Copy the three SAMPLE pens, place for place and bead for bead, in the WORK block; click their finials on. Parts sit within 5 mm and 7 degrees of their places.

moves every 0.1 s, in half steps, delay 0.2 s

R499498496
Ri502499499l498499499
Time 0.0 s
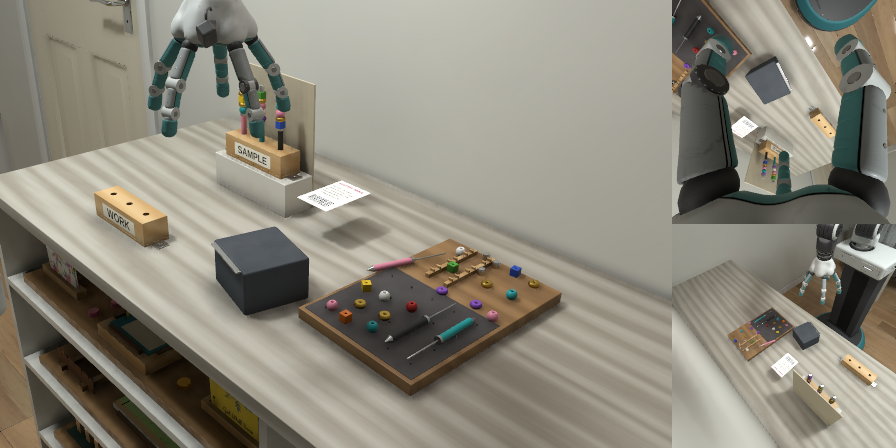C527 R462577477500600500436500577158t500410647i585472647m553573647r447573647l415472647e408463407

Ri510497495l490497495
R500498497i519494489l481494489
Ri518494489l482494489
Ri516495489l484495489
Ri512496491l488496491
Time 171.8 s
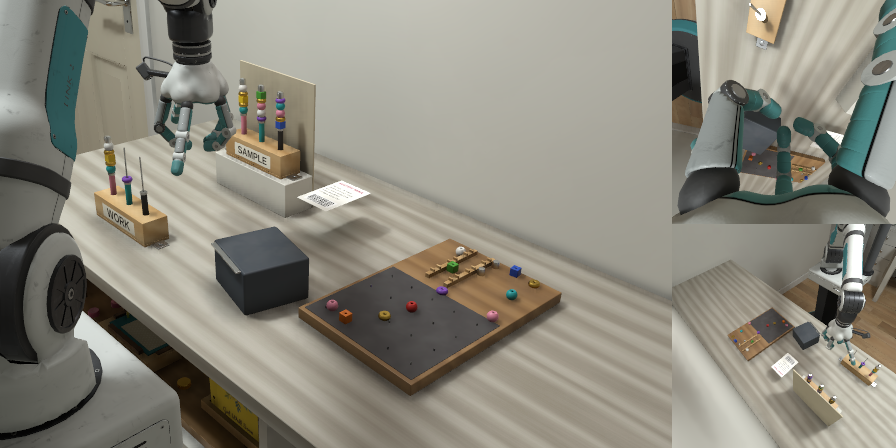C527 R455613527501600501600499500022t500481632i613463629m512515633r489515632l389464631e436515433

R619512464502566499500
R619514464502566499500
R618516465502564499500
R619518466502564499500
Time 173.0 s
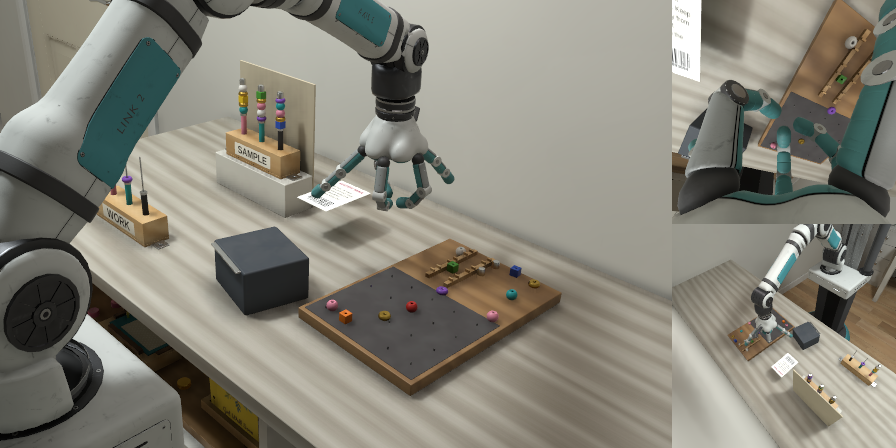C527 R531626509503600503512503401022t500481632i613463629m512515633r489515632l387463629e469527432

R616532483504560499500
R610534485503562500500
R602536488503558500500
R593536489504546499500
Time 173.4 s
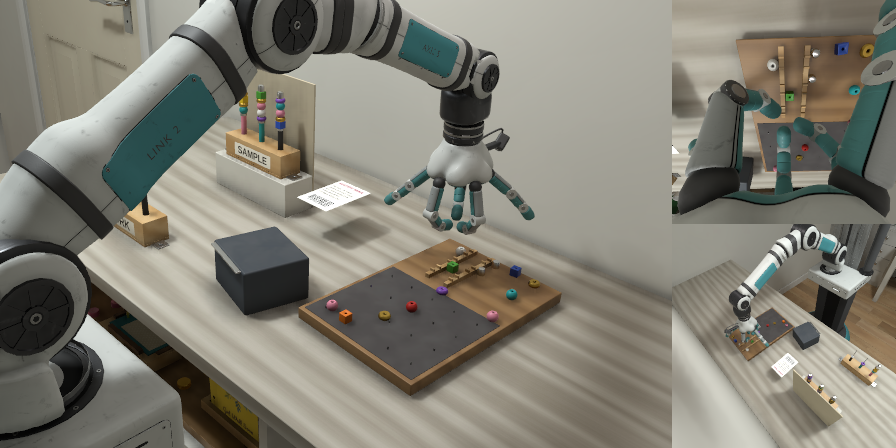C527 R557634505504600503464505407022t500481632i613463629m512515633r489515632l387463629e484543435

R579532490503536498500
R556522492502526499500
R532514497502516499500
R513504498502508499500
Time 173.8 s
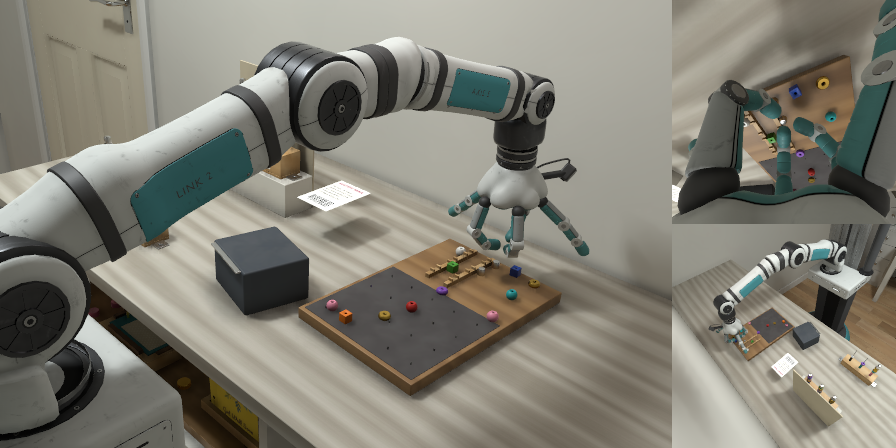C527 R574641504504600504438506422022t500481632i613463629m512515633r489515632l387463629e494563436

hold
hold
hold
hold
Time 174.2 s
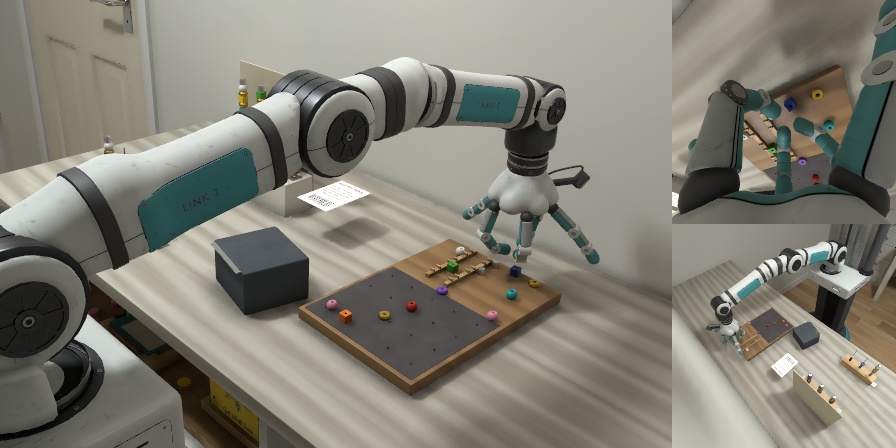C527 R576642504505600504435506424022t500481632i613463629m512515633r489515632l387463629e495566436

hold
hold
R498498497
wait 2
R499512491
R499524486
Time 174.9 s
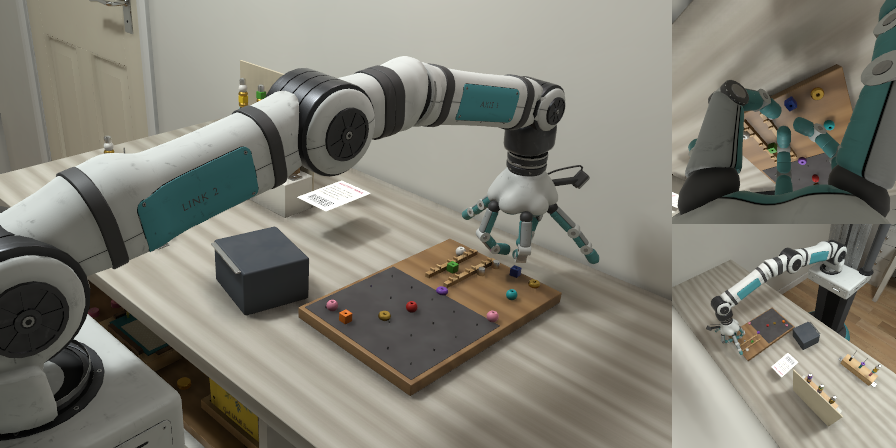C527 R576642504505600504435506424022t500481632i613463629m512515633r489515632l387463629e495566436

R501528487498500501500
R499526491
R498524494
R499520496
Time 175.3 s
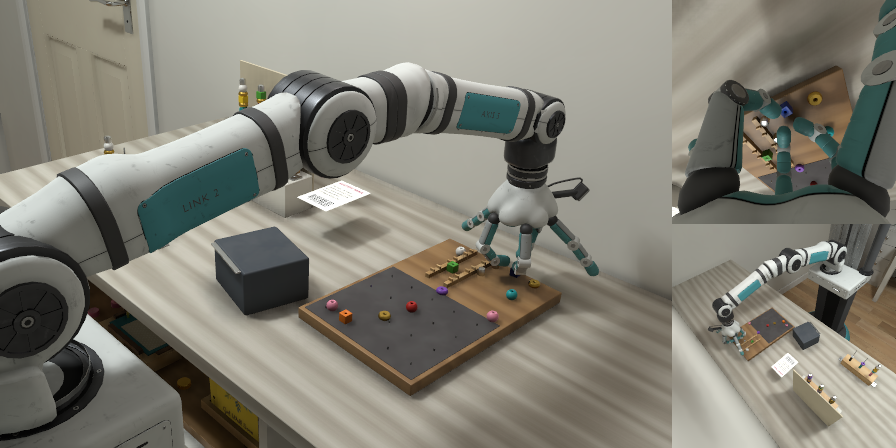C527 R576649501504600503435505424022t500481632i613463629m512515633r489515632l387463629e495567436

hold
R499502498
hold
hold
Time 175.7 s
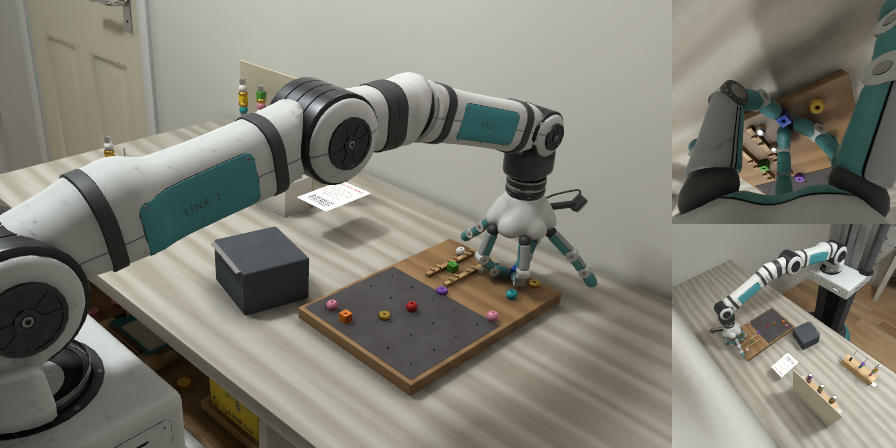C527 R576651501504600503435505424022t500481632i613463629m512515633r489515632l387463629e496568436

Rt500503500m497497499r502498500
Rt500505500m496496499r503496500
hold
Rt500501500m500499500r500499500
Rt500502498i499500501m499498498r501499498l501501501
Rt500504496i497501503m498497497r502497497l505502504
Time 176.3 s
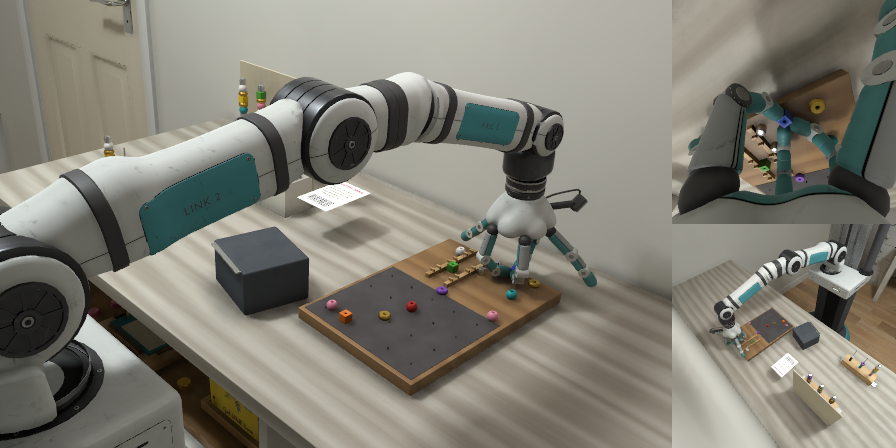C527 R576651501504600503435505424014t500485633i613463629m509512633r491512633l387463629e495568436

Rt500505496i494502505m497496497r503496497l507502506
Ri494502505m497496497l506502505
Ri494502505l506502505
Ri494502505l506502505
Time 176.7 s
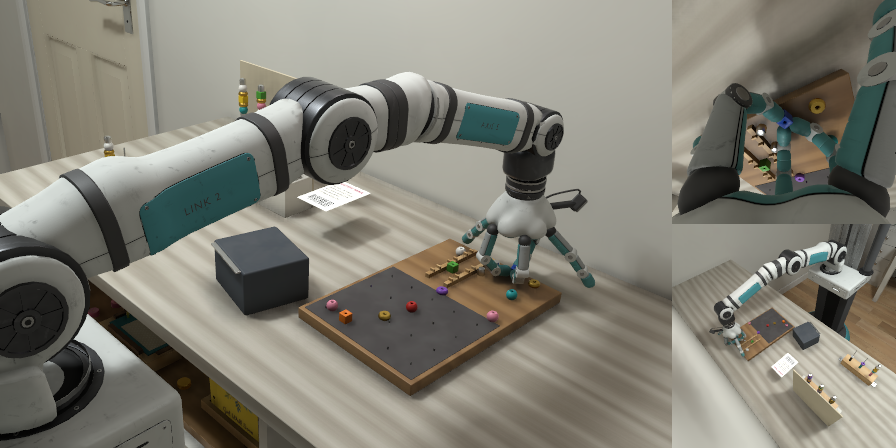C527 R576651501504600503435505424013t500486631i608465633m509512632r492511631l393465634e495568436

Rt500505497i494502504l506502504
Ri494502504m496495496l506502504
Ri494502504l506502504
Ri493502504r503496497l507502504
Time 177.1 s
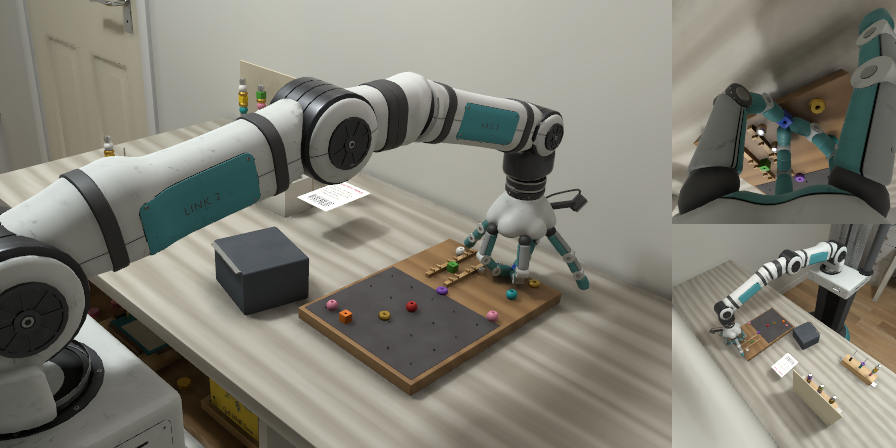C527 R576651501504600503435505424013t500486631i601467638m509512632r492511632l399467638e495568436

hold
R498490497i494502504l507502504
R499474496
R489458498500492500500i495502503l507503504
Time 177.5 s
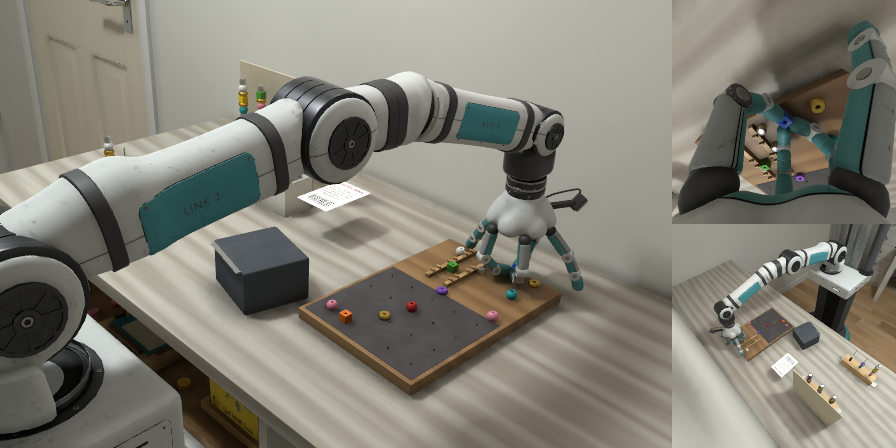C527 R576650501504600504435505424013t500486631i594469642m509512632r492511631l403468641e495567436

R471450504500476500500
R445452510500458500500
R423460513500444500500
R416466516500434500500
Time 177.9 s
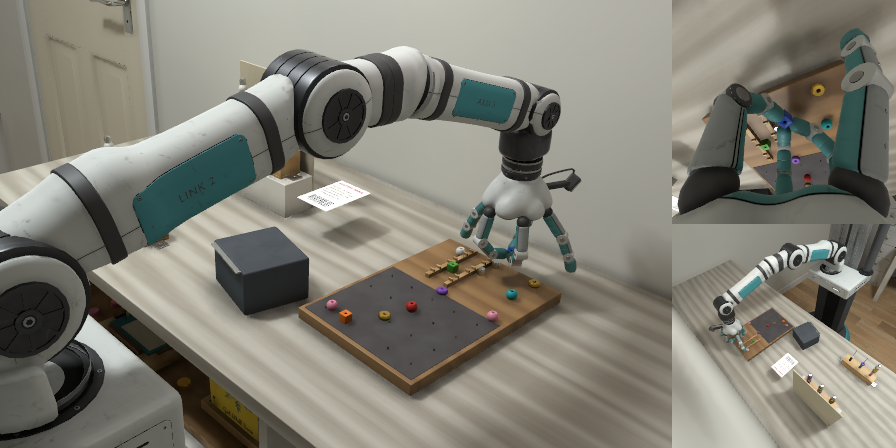C527 R567640503503600505455506411013t500486631i590471645m509512632r492511631l409471645e491556435

R417472515500432500500
R419476514500432500500
R417474515501432502500
R414474518501432502500
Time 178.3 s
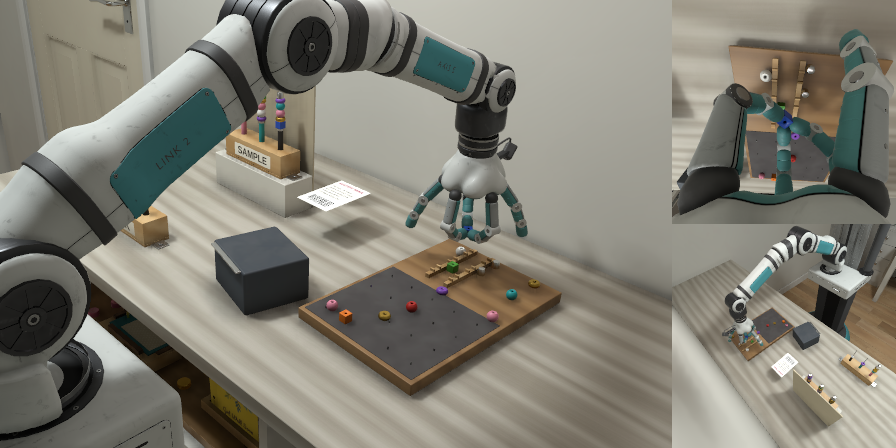C527 R549634507501600506506506400013t500486631i590471645m509512632r492511631l410471645e482540435

R413476516500432500500
R416478514500430500500
R421480513500430500500
R422480514500432500500
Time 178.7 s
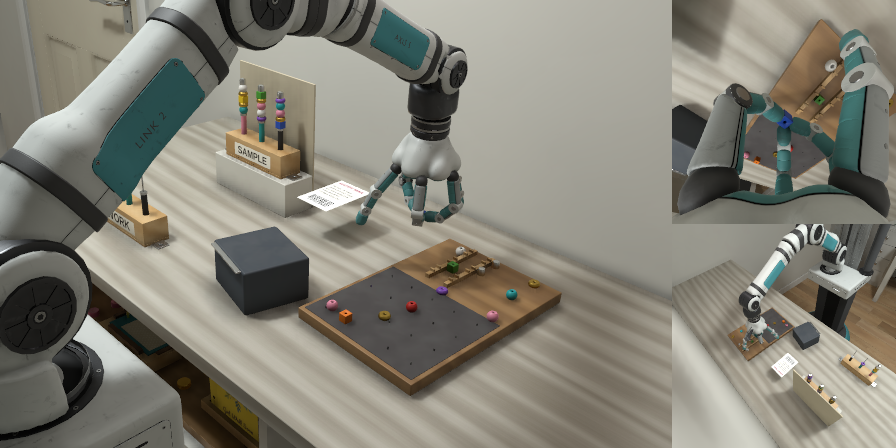C527 R532630511499600506550506414013t500486631i590471645m509512632r492511631l410471645e472530434

R420480516500432503500
R417480515500432503500
R417482515500432500500
R417482515500432500500
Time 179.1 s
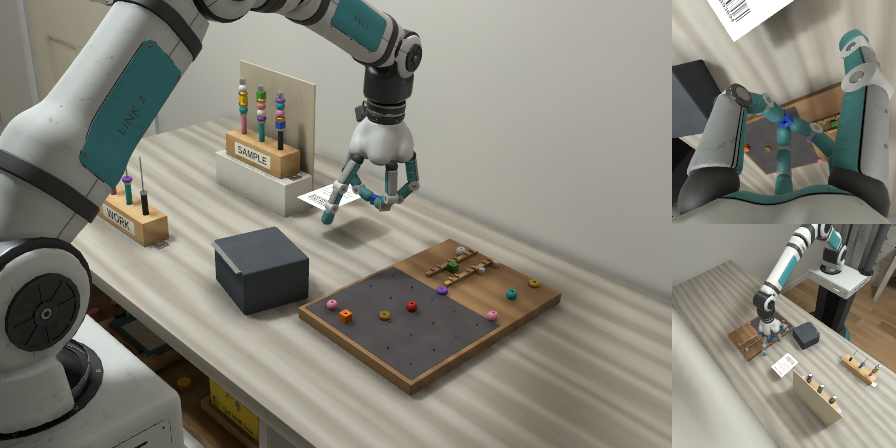C527 R512626515496600504590506457013t500486631i590471645m509512632r492511631l410471645e464525434

R417482515501432502500
R416482516501432502500
R416484516500432500500
R417482515500432500500
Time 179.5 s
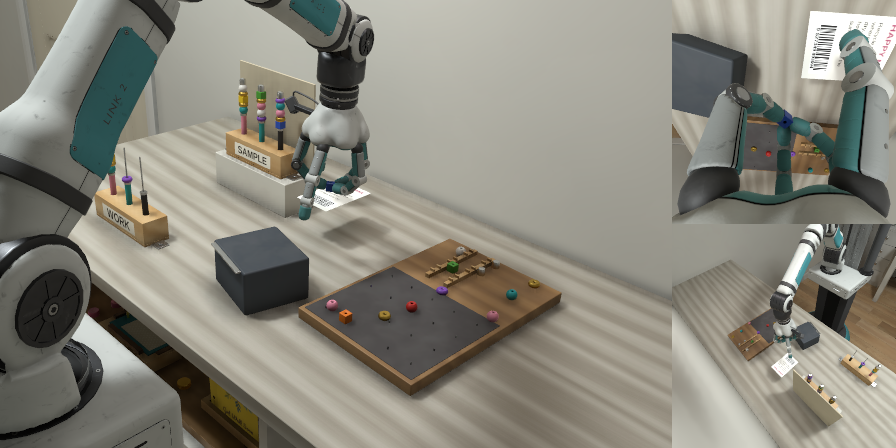C527 R495623519495600502600505502013t500486631i590471645m509512632r492511631l410471645e455521434

R416484514500432500500t500504498m496494495r503497498l501500500
R417486515500432500500
R417486515500432500500
R420486516500432500500
